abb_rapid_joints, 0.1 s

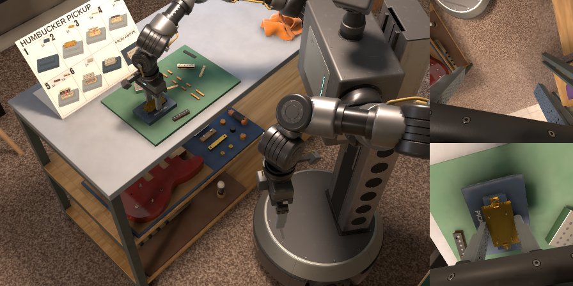R joints 107 10 -127 72 -62 26 -65, 628 -172 50, 0 0 -100, 62 -79 0, 40. L joints -1 136 16 124 -68 44 141, 348 435 294, 0 0 -100, 0 100 0, 110. Torso joints 656. Camera 546 1049 1301, -6 -63 -78, -99 13 -3
T_ROB_R: MoveAbsJ [106.9,10.4,-127.2,71.9,-61.9,26.0,-65.4], vmax, fine, tool0;
T_ROB_R: g_MoveTo 40.0;
T_ROB_L: MoveAbsJ [-1.5,136.1,16.2,124.2,-68.4,43.7,140.6], vmax, fine, tool0;
T_ROB_L: g_MoveTo 110.0;
Set_torso [655.7];

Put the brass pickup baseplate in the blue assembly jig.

T_ROB_R: MoveAbsJ [106.7,10.3,-127.2,71.8,-61.8,25.9,-65.4], vmax, fine, tool0;
T_ROB_R: g_MoveTo 50.0;
